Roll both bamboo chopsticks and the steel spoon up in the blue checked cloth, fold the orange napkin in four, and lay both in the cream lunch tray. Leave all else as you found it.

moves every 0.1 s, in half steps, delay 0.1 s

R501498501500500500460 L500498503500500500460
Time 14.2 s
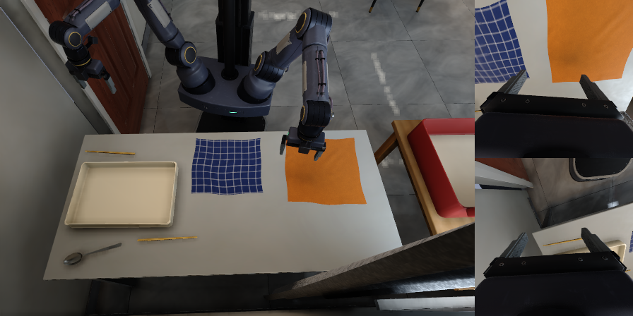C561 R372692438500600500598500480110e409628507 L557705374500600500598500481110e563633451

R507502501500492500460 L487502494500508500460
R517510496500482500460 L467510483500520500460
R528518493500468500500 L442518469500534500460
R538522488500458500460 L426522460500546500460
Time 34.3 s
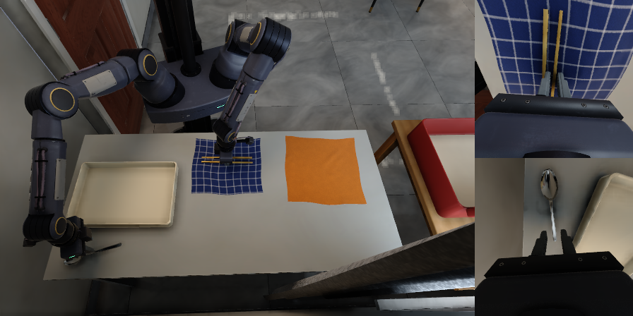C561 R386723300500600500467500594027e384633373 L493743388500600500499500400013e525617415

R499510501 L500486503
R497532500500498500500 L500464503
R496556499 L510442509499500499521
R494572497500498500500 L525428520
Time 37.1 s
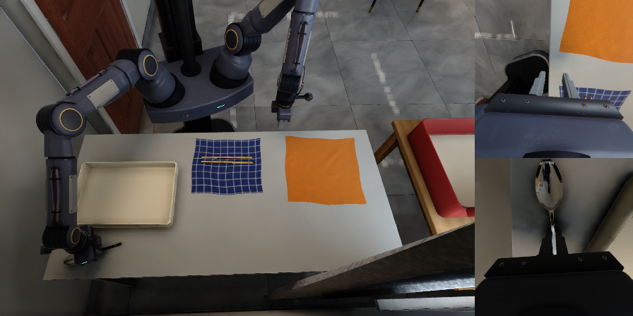C561 R384743299500600500465500594008e384646368 L547725424500600500499500400034e554598462

R503444503
R512416508
R526412518
R553436537
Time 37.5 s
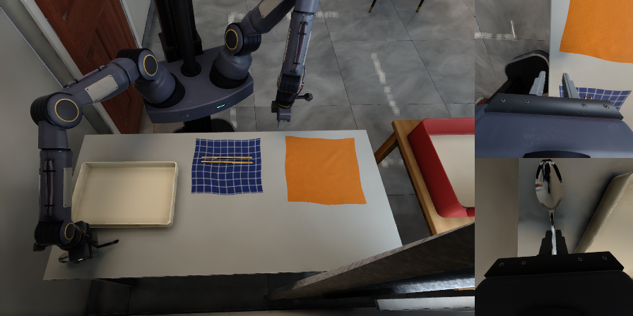C561 R386731300500600500465500594008e384640370 L547725424500600500499500400034e554598462

R578468557
R591492566500498500500
R593496565
R594498566
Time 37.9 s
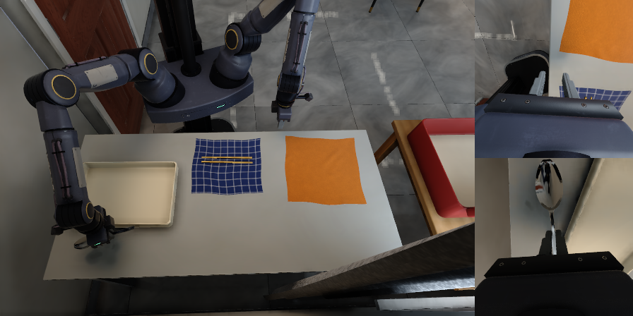C561 R402725311500600500464500593008e387626375 L547725424500600500499500400034e554598462

R593498565e526468513
R593498565501498499500
R593496565
R593498565500498500500
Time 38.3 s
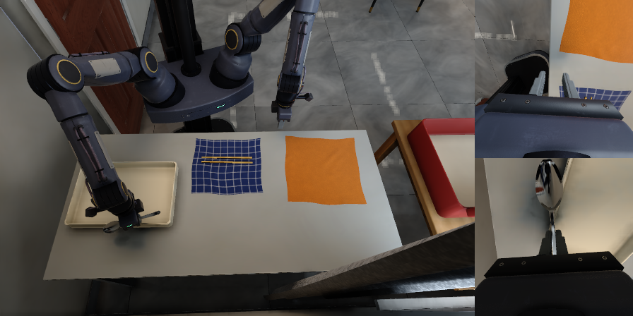C561 R422725324500600500464500593008e393618378 L547725424500600500499500400034e554598462

R593498565
R594498566500498500500
R594498566
R593498565
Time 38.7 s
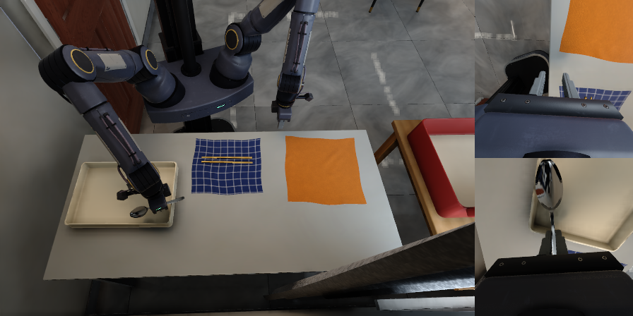C561 R441725337500600500463500593008e402613380 L547725424500600500499500400034e554598462

R593498565501498499500
R593498565
R591498563500498500500
R593498565
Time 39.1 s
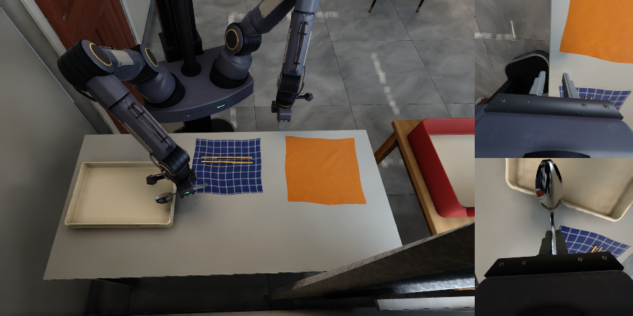C561 R461725349500600500462500592008e414610381 L548725424500600500499500400034e554598462

R594498566500498500500
R593498565
R593498565
R590498562500498500500
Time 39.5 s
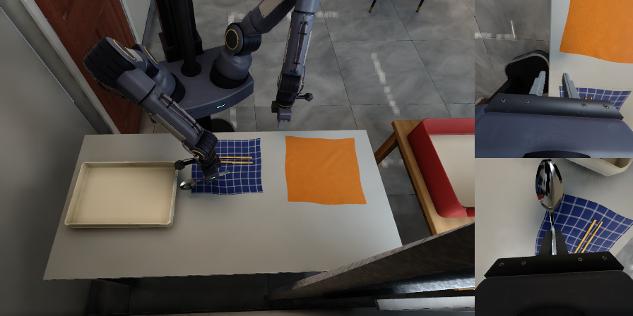C561 R481725362500600500461500592008e428610382 L548725424500600500499500400034e554598462

R585498561
R568498550
R552498538
R526498518
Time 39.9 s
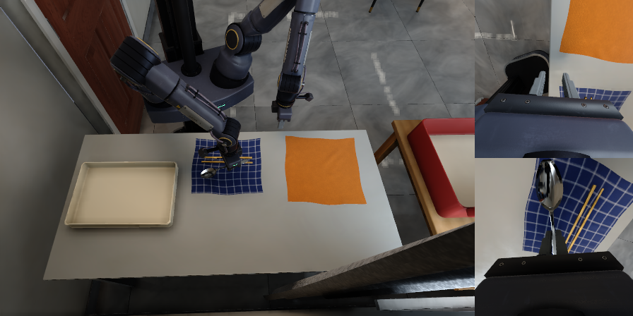C561 R497725373499600500460500592008e441611386 L548725424500600500499500400034e554598462

R509498508
hold
hold
hold
hold
